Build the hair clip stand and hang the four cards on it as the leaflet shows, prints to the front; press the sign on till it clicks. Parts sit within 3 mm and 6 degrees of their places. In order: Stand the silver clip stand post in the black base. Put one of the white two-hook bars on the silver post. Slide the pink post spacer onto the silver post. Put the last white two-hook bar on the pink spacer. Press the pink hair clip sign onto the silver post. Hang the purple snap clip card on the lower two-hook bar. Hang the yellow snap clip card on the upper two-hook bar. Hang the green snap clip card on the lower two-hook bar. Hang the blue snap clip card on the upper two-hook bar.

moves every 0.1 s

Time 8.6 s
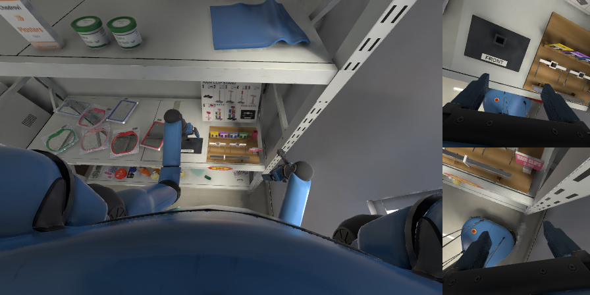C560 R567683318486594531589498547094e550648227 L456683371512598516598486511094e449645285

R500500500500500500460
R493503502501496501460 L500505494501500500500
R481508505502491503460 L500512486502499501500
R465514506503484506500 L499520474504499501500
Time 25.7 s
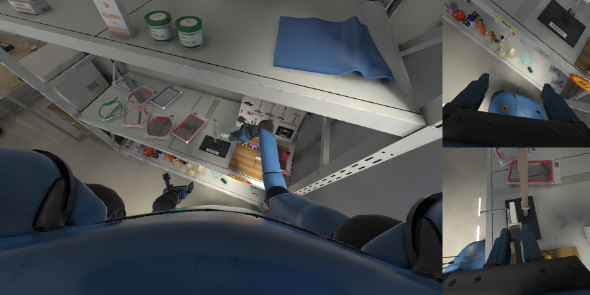C560 R514678372435572524535500594024e555644277 L451691303502585553599492508094e446626194

R466455509
R465456510500501501500
R466458514
R470466524501501501500
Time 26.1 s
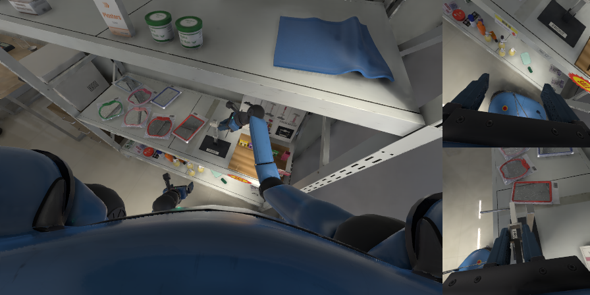C560 R499659378435572525536500593024e550640286 L451691303502585553599492508094e446626194

R476477532
R484492527
R492502517500501501500
R498504508
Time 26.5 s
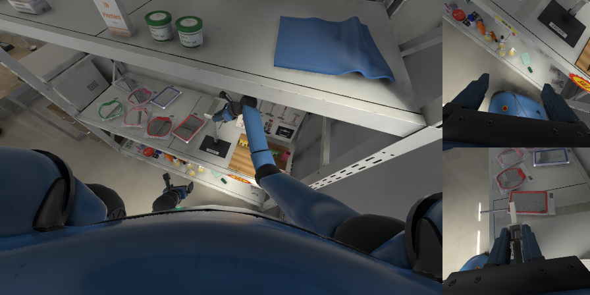C560 R493657388434571526537501593024e546633295 L451691303502585552599492508094e446626194

hold
hold
R500500499
R500501500
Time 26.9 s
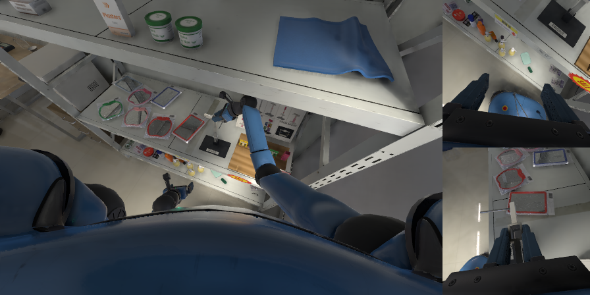C560 R493657388434571526537500593024e546633296 L451691303502585553599492508094e446626194

R501505500
R502509501
R501511500
R500513500
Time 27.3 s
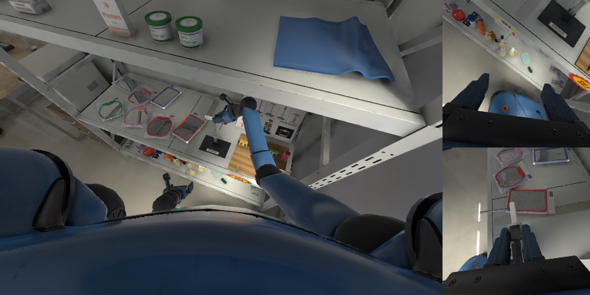C560 R493661388434571526537500593024e546633296 L451691303502585553599492508094e446626194

R500521500
R500530499
R500538500
R500544500
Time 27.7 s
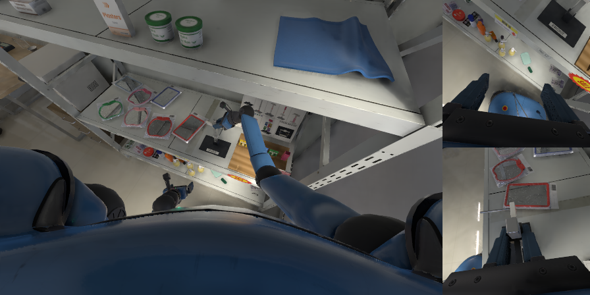C560 R493676389434571526537500593024e546634295 L451691303502585553599492508094e446626194

R501547499
R501546499
R501539500
R500531500
